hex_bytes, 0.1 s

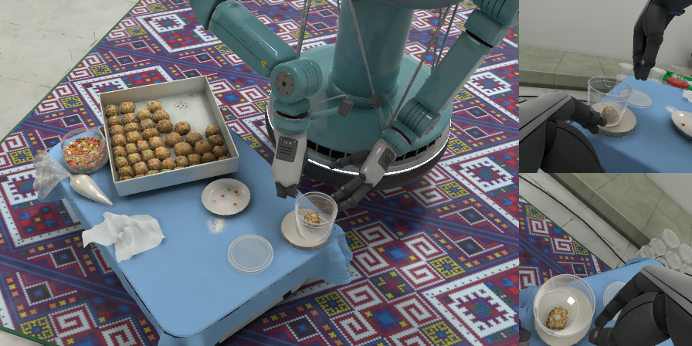R 80 741 681, 16 95 28, -34 32 -88, 0, tips 15 39 124, 16 56 125, 6 44 71. L 169 813 760, -77 64 9, 12 0 99, 95, tips 15 8 124, 21 -102 125, 4 -102 126. Camera 851, 1 72 70, 100 -2 0

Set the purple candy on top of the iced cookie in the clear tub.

8227F87FF7DE7C0747FFF800800800800800800800800800800800800800800800022800800800800800800800800800
